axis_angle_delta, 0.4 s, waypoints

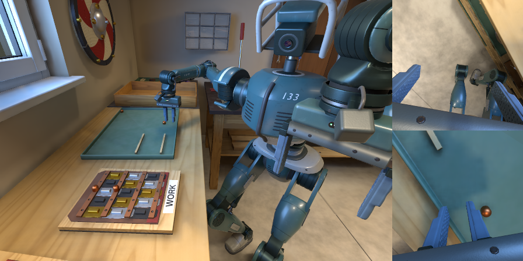R 199 -464 55, 0 1 -100, 56 -83 -1, 27. L 415 243 250, 0 0 -100, 0 -100 0, 110. Base. Camera 707 282 455, -60 -65 -46, -74 67 2

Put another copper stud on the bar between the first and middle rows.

right position: 0.0 0.0 0.0; rotation: 0.57 -0.82 -0.04 0.1
left position: 0.0 0.0 0.0; rotation: 0.84 -0.53 0.12 0.1
base: -6.1 -6.3 7.7
